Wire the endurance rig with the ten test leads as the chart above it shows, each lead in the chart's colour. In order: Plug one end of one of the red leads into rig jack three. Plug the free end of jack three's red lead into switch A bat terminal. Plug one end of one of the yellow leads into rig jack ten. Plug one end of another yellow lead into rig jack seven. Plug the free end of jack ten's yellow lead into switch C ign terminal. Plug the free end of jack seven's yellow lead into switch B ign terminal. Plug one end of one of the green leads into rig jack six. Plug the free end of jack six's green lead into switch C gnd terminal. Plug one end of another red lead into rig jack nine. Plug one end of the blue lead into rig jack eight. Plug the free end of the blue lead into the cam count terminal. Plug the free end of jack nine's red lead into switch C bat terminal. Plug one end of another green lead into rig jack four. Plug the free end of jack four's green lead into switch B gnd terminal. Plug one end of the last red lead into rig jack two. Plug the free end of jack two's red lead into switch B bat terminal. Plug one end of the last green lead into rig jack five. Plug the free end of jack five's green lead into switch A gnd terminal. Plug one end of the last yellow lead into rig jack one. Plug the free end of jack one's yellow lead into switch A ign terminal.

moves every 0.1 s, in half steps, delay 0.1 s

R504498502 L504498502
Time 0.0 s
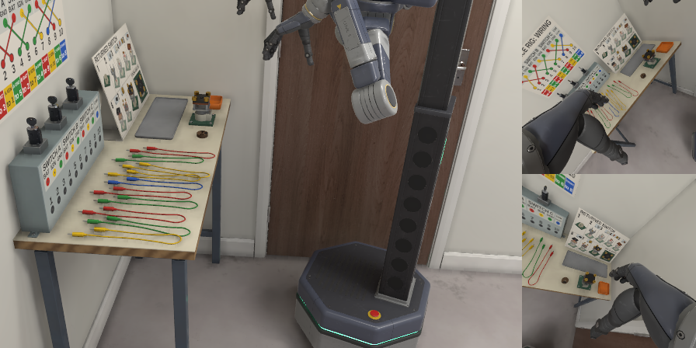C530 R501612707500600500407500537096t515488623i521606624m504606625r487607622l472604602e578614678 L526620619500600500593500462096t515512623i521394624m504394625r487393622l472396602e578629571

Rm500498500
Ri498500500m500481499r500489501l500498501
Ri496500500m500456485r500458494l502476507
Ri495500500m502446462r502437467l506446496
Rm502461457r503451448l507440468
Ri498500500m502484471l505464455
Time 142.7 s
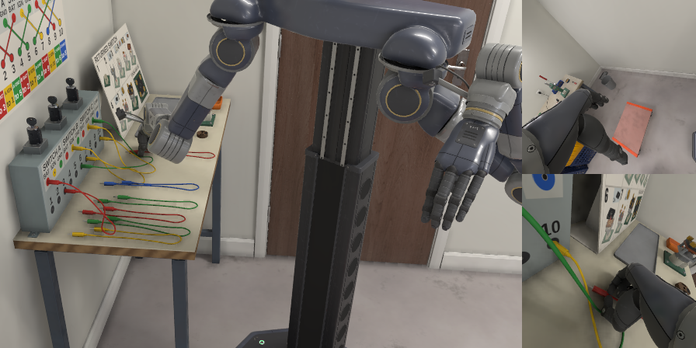C530 R409722660476597497486500599000t518537605i519553607m506544569r490540561l479539556e451659564 L582619442500600500558500582096t515512623i521394624m504394625r487393622l472396602e640629482

Rm500500497r500500497l500500498
Rt500506498m500500497l500500498
Rm500500497r500501497l500500498
hold
Rm500501498l500501499
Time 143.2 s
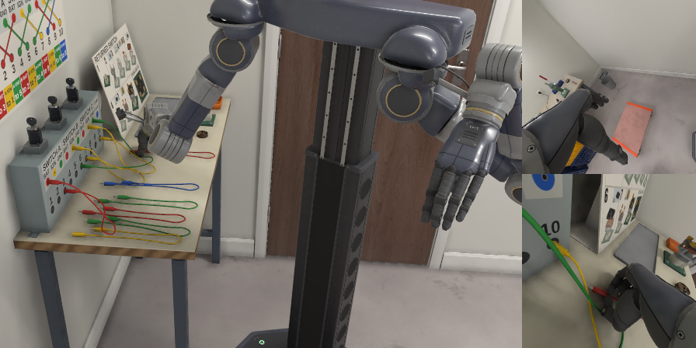C530 R409722660476597497486500599000t518537605i519553607m506544564r491541557l479539552e451659564 L582619442500600500558500582096t515512623i521394624m504394625r487393622l472396602e640629482

hold
Rr499501499l500501499
hold
hold
Rr500501499l500501499
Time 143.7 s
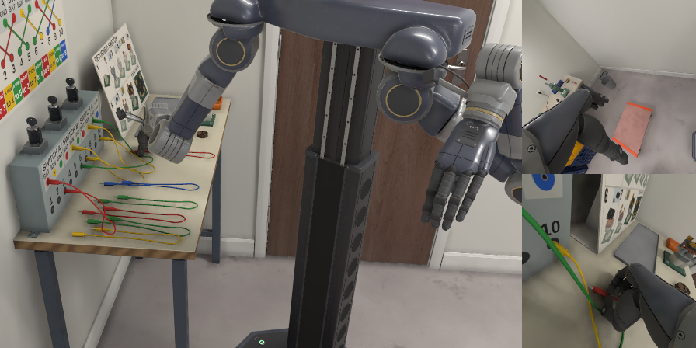C530 R409722660476597497486500599000t518537605i520553607m506545563r490542556l478541551e451659564 L582619442500600500558500582096t515512623i521394624m504394625r487393622l472396602e640629482

hold
hold
R516500503
R532490506500502500500
R533460504501506503500e504502486
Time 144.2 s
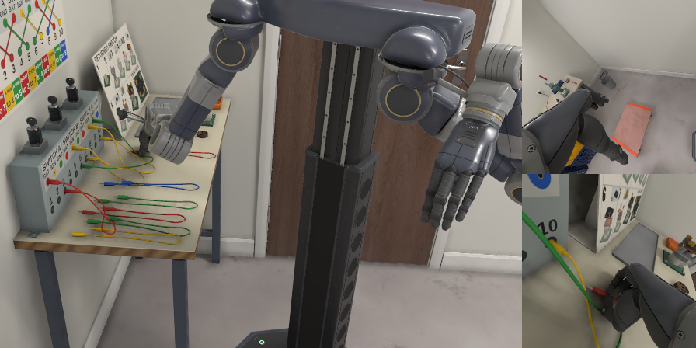C530 R413721661476597497487500599000t518537606i519553608m506545563r490543555l478542551e453660563 L581619442500600500558500582096t515512623i521394624m504394625r487393622l472396602e640629482

R523428502499512506500t500504498i500496498e492496479
R511408494499516506500t500503499r500500501l500500501e485490475
R506406483499516506500t501504498e486488469
R506434452499516506500t501505498i501495497e507498446
R513474424499516506500i501494497e537510424
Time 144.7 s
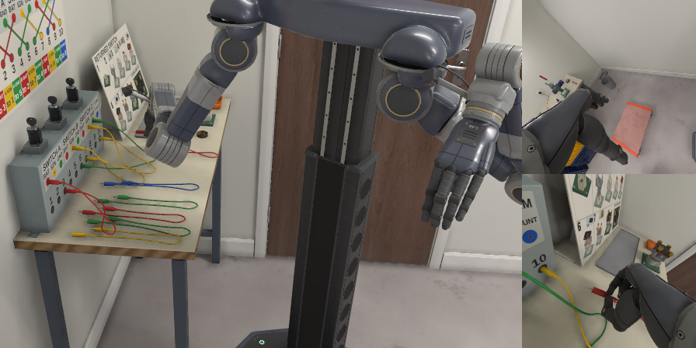C530 R416700656470595501500499600000t517537606i519553608m506545563r490542556l478542551e452659554 L581619443500600500558500582096t515512623i521394624m504394625r487393622l472396602e640629482

R513514418500516504500t501506497e553514419
R508542429502516505500e546504429
R483558466499516506500r500501499l501500499e504490462
R449560501499516506500
R419542522499518506500t501505498i501495497
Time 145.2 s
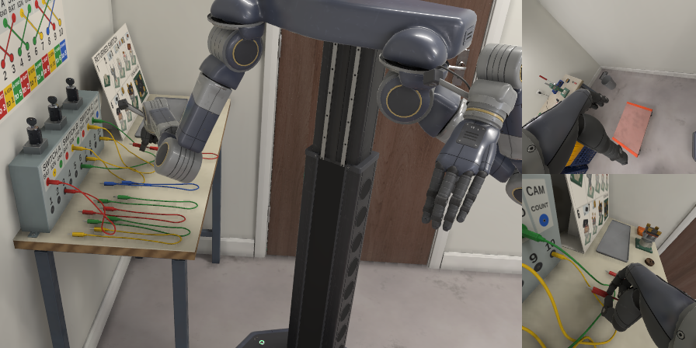C530 R413710643465593507516499599000t517537606i519553608m506545563r490543556l478542551e456658541 L582620442500600500558500582096t515512623i521394624m504394625r487393622l472396602e640629482

R406520527499518506500
R413504526501516507500t501506497i501494497
R432498519502516505500t501507497
R459498512502514505500
R479498508502510505500t501506498
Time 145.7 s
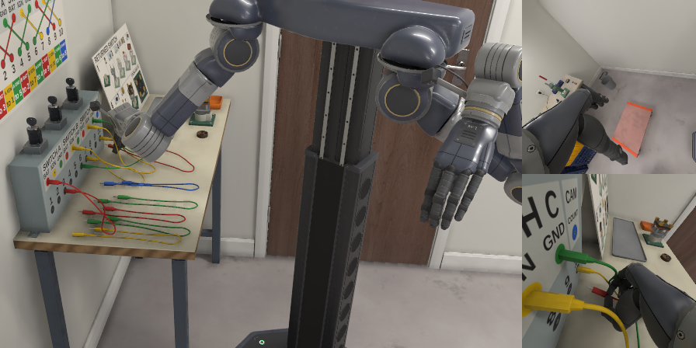C530 R393713648462591513531500595000t517537606i519553608m506545563r490543556l478542551e439649548 L581619442500600500558500582096t515512623i521394624m504394625r487393622l472396602e640629482

R492500503t501504499i501496498r499500501l500500501
Rt501503498i501497498m500500501r500499502l500500502
Rm500500502r500499502l500499502
Rm500500503r500499502l501499502
Rt500504499i500496498
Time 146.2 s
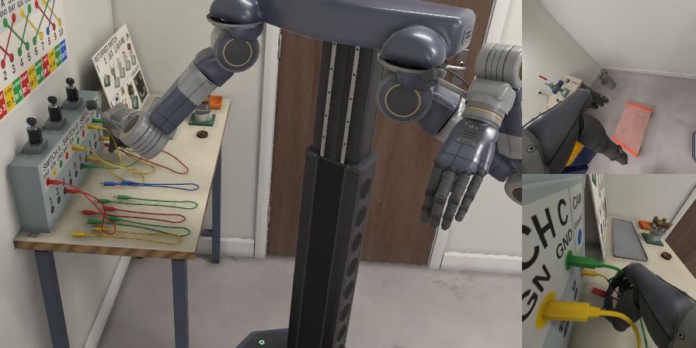C530 R392713649461591514533500594000t518537606i519553608m506544565r490542558l478541553e439648549 L581619442500600500558500582096t515512623i521394624m504394625r487393622l472396602e640629482

hold
hold
hold
R498502499499492502500
R493504497500482504500
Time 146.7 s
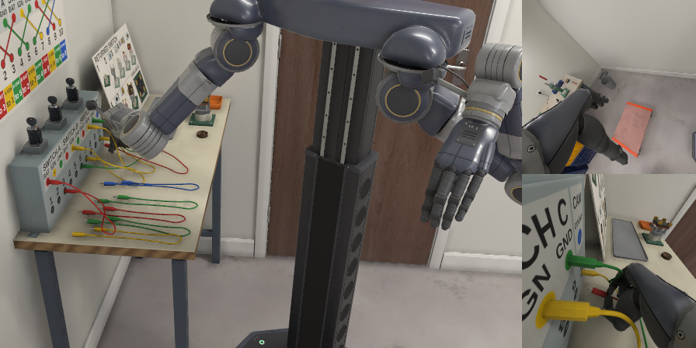C530 R392713648460591513531500595000t517537607i519553609m506544566r490542559l479541553e439649549 L581619442500600500558500582096t515512623i521394624m504394625r487393622l472396602e640629482

R493504497502478505500
R493502497502480505500
R492500498500488504500
R489500499
R488500501
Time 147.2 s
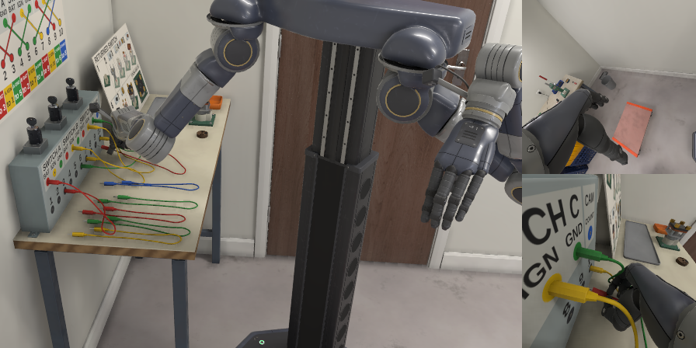C530 R389714647455589508517500598000t517537607i519553609m506544566r490542559l479541553e442651549 L581619442500600500558500582096t515512623i521394624m504394625r487393622l472396602e640629482

R490498502
R493494501
R493490501t501504498
R493488501i501495497
R493488501t502505497i501494496m500500498r500501499l500501499
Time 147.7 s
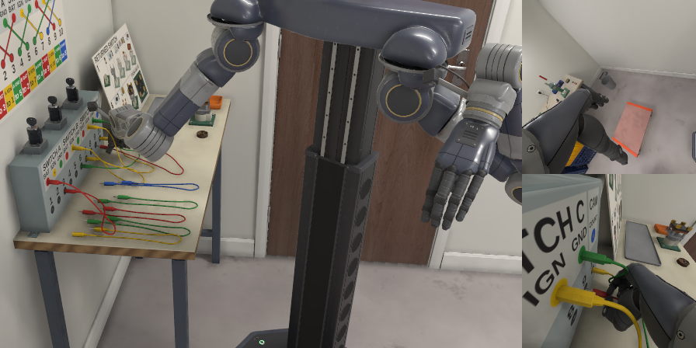C530 R388713648455589508518500598000t516537607i519553609m506544566r490542559l479541553e441650549 L582619442500600500558500582096t515512623i521394624m504394625r487393622l472396602e640629482

R491488500t502506497i501493496r500501498l500501498
R489488499m500500498
R490490498t503507497i502492496m500500498e491492496
Rr500500499l500500499
hold
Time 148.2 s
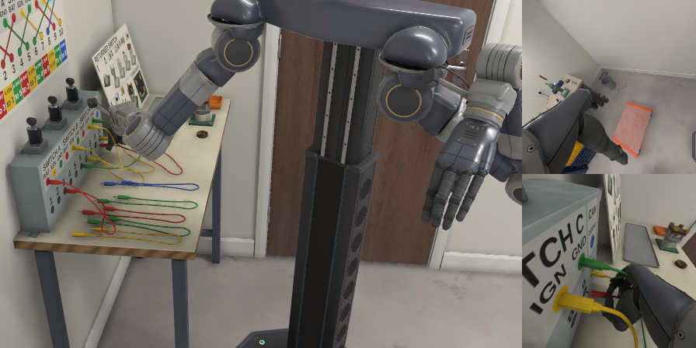C530 R389710648456589508518500598000t517537607i520554609m507545563r490543557l478542551e440649549 L582619443500600500558500582096t515512623i521394624m504394625r487393622l472396602e640629482

hold
hold
R497500497
R508500497
R513506500501508498500
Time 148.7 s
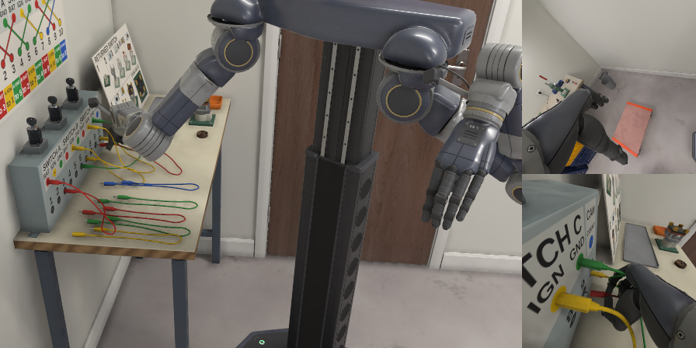C530 R389710647455589507518501598000t517537607i521553609m507544563r490543556l478542551e441650548 L582619443500600500558500582096t515512623i521394624m504394625r487393622l472396602e640629482

R514510504500518496500t501506497i499493496m500501500
R509510504498520495500i499494496
R510510507498520495500t501503498i500496497m500500501l501500501
R506506505500512496500m500499502r500500502
Rm500499503l501499502
